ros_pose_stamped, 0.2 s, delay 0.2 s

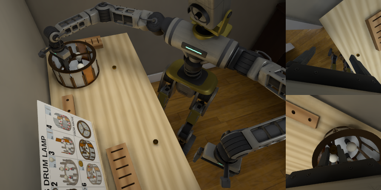R 374 -596 157, 0 0 -100, 0 -100 0, 24. L 460 280 242, 0 0 -100, 13 -99 1, 110. Base. Camera 785 169 969, -50 -30 -81, -56 83 4
right_pose: {position: {x: 0.3744, y: -0.5958, z: 0.1571}, orientation: {x: -1.000, y: 0.000, z: 0.000, w: 0.000}}
right_gripper: {position: 0.0242}
left_pose: {position: {x: 0.4602, y: 0.2800, z: 0.2422}, orientation: {x: 0.998, y: 0.067, z: 0.001, w: 0.002}}
left_gripper: {position: 0.1100}
base: {forward: 0.0000, left: 0.0000, turn_left: 0.000}

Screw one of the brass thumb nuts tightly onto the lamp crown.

right_pose: {position: {x: 0.3744, y: -0.5959, z: 0.1573}, orientation: {x: -1.000, y: -0.020, z: 0.000, w: 0.000}}
right_gripper: {position: 0.0352}
left_pose: {position: {x: 0.4600, y: 0.2799, z: 0.2424}, orientation: {x: 0.998, y: 0.067, z: 0.001, w: 0.002}}
